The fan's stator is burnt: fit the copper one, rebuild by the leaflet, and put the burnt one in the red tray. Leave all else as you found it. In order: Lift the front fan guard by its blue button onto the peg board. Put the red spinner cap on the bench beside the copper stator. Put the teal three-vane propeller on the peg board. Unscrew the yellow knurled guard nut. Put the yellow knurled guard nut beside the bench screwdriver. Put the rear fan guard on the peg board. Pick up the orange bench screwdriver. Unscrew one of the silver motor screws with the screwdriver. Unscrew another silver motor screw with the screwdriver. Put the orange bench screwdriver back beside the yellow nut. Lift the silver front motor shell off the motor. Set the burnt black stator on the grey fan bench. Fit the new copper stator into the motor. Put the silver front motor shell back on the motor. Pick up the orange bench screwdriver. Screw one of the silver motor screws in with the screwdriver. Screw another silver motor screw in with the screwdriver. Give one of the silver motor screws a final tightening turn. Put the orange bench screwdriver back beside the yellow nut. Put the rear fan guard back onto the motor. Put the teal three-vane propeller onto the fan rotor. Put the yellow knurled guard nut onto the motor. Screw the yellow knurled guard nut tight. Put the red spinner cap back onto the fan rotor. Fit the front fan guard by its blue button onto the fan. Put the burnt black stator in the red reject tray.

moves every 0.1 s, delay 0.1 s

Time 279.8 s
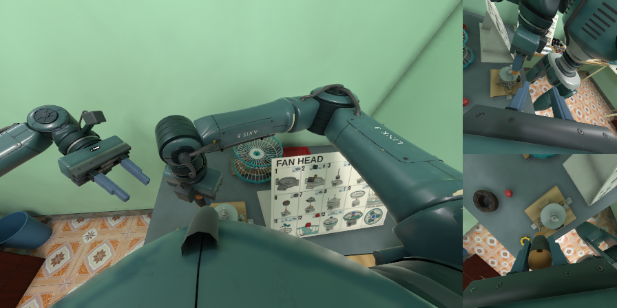C548 R481593294502600503590499456033e550543319 L449574290576548456463475410042e372555248 E492548

R501503499499533500500
R501503499500533500500
R501503499500533500500
R500503499499533500500
R500503499499532500500
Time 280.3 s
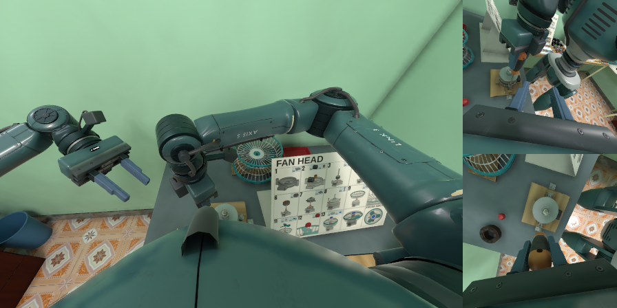C548 R482593294503600502553500415033e550544319 L449574290576548456463475410042e372555248 E492548

R500503499499524500500
R500503499499516501500
R500503499499513501500
R500503499499512500500
R500503499499512500500
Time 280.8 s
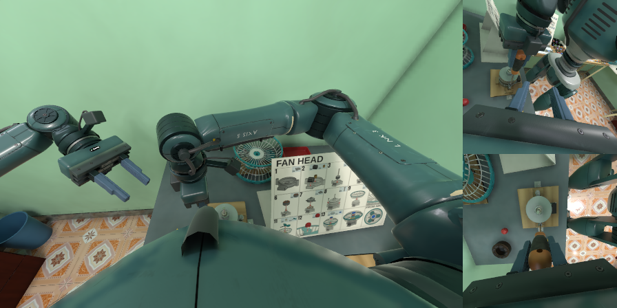C548 R482593293503600500521500402033e550545319 L449574290576548456463475410042e372555248 E492548

R500500500500499500500
hold
hold
hold
hold
R500501500500504500500
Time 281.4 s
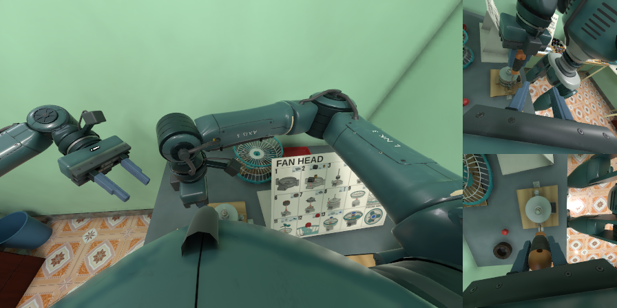C548 R482593293503600500520500402033e550545319 L449574290576548456463475410042e372555248 E492548

R500503500500508500500
R500503500500509500500
R500503500500509500500
R500503500500510500500
R500503500500510500500
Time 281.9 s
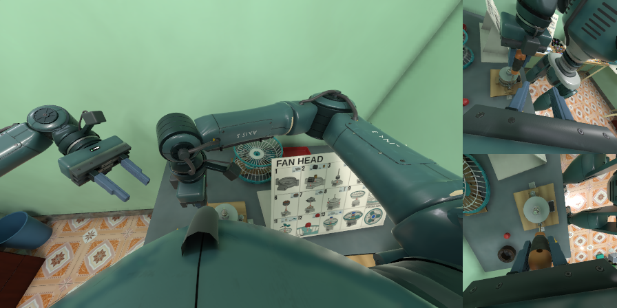C548 R482593293503600500507500400033e550545319 L449574290576548456463475410042e372555248 E492548

R501503500500508500500
R500500500500500500500
hold
hold
hold
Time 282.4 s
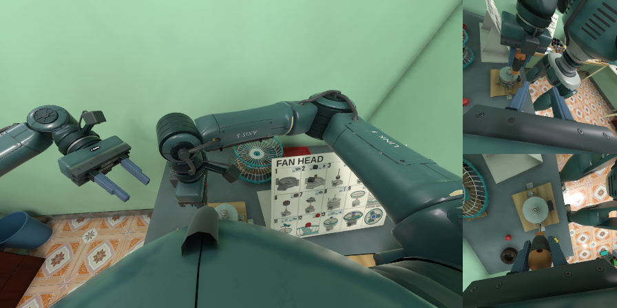C548 R482593293503600500502500400033e550545319 L449574290576548456463475410042e372555248 E492548

hold
R500497500
R500484500500496500500
R499470500500489500500e498476502
R499465500499472500500e499468502
R500465500499455500500e501469501 Le500499501
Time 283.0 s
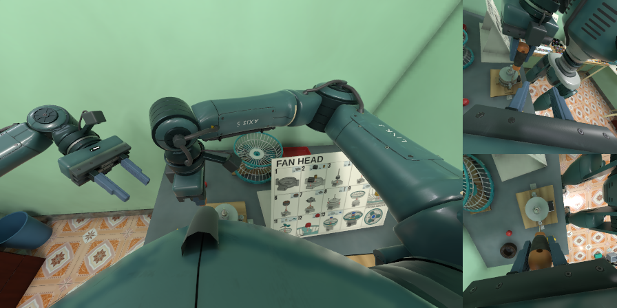C548 R482585293503600500515500401033e550541319 L449574290576548456463475410042e372555248 E492548

R502467501499447501500e504468499
R505468500499446501500e508475499
R513473501499447500500e515476498
R522479502499446500500e525485499
R529488502500446500500e530491498
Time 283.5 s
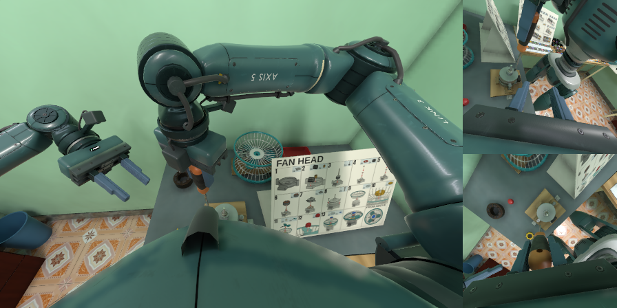C548 R487567294501600501595499469033e557523319 L449574290576547456463475410042e372555248 E492548

R533496502500446500500e535496497
R533500502500446500500e535506497
R532504502500446500500e533513496
R528512502501446499500
R522521501501446499500
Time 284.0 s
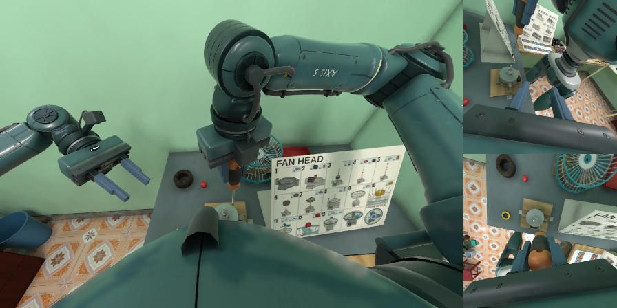C548 R503567295499600501582500558033e572525317 L449574290576548456463475410042e372555248 E492548

R514528501501445499500
R506532501501449500500
R501532500501466500500
R500530500501483500500
R501518500500494500500
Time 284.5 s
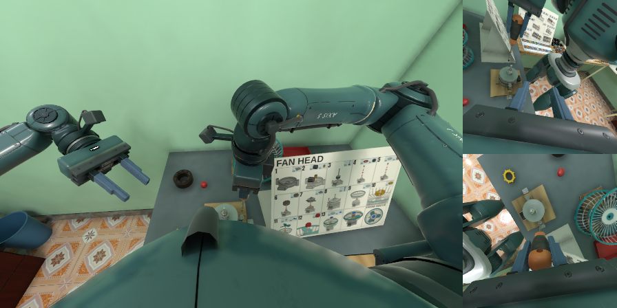C548 R508585295498600502511498599033e581541316 L449574290576548456463475410042e372555248 E492548

hold
R500500500
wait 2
R500501500
R499503500
R499504500
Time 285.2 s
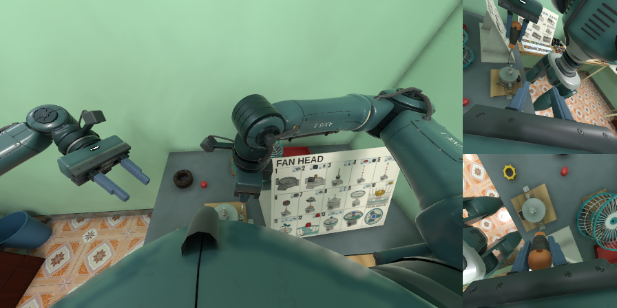C548 R508587295497600502510499599033e581542315 L449574290576548456463475410042e372555248 E492548

R500505500
R500505499
R500505499
R500505500
R500505500
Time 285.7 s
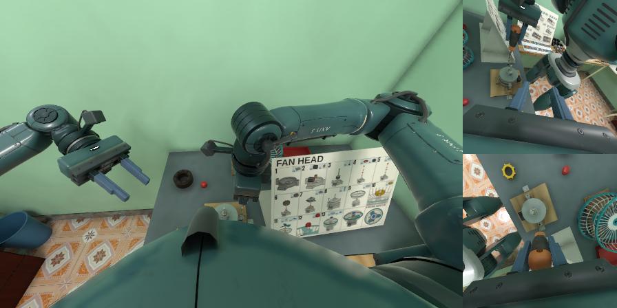C548 R508589295498600502510499599033e581544315 L449574290576548456463475410042e372555248 E492548

R500504500
R500504500
R500505500
R500505500
R500505500
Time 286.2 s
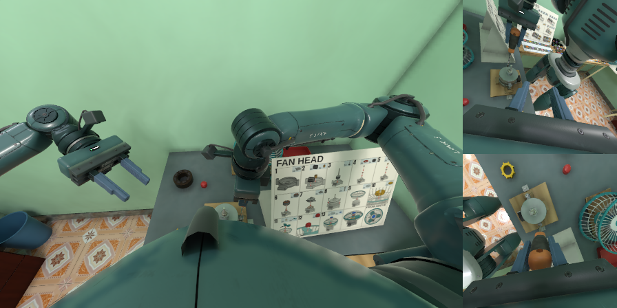C548 R508592295497600502510499599033e582545315 L449574290576548456463475410042e372555248 E492548

R500505501
R500500500
hold
hold
hold
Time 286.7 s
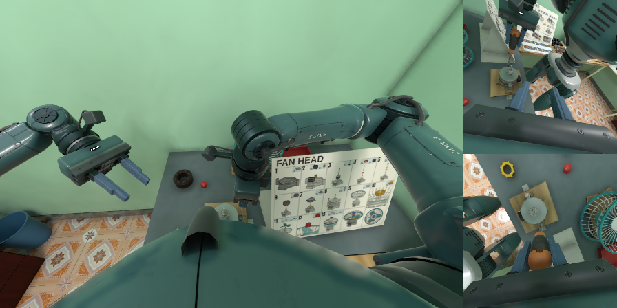C548 R508593295498600501510499599033e582546315 L449574290576548456463475410042e372555248 E492548

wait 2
R500502501
R500504501500502500500
R500504501500513500500
R500504501500525500500
R500504501501531500500
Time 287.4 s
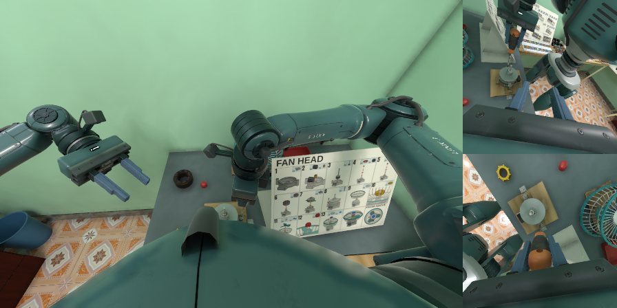C548 R508593295498600501529499596033e581546315 L449574290576548456463475410042e372555248 E492548

R501504501501533500500
R501503501500533500500
R501503501500533500500
R501503501501533500500
R501503501501533500500
